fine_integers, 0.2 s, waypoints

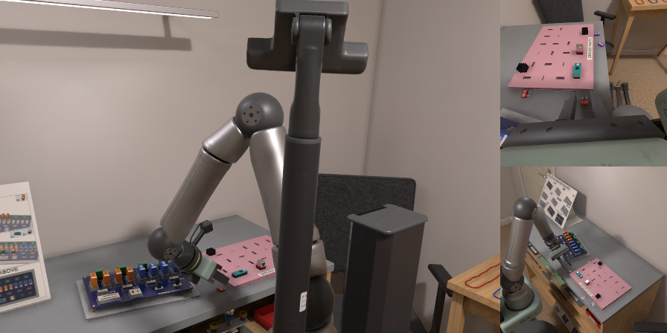R 359 -15 41, 9 -76 -64, -99 -12 0, 27. Base. Camera -530 622 625, 75 -61 -25, -62 -78 4
35922,-1541,4117,18121,-16145,8538,2679,0,0,0

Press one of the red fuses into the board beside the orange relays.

35858,-1516,3895,18152,-16167,8515,2679,7,8,-1
